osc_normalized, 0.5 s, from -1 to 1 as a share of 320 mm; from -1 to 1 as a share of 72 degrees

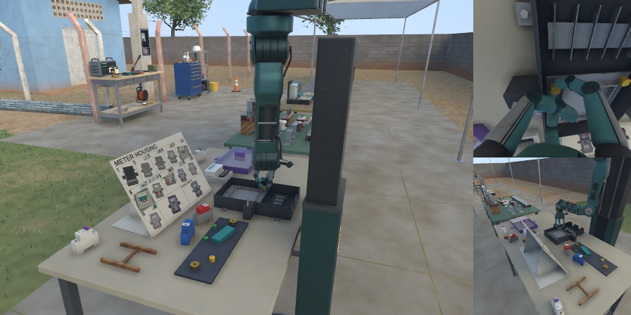R 158 -293 41, 8 14 -99, 48 86 16, 25, tips 0 29 106, 13 8 150, -15 9 151. Base. Camera -185 959 646, 34 -88 -34, -93 -36 0

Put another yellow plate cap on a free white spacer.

[0.000, 0.001, -0.011, 0.000, 0.000, 0.000, 0.87, 0.000, 0.000, 0.000, 0.000, 0.000, 0.000, 0.000, 0.000, 0.000, 0.000, 0.000, 0.000]
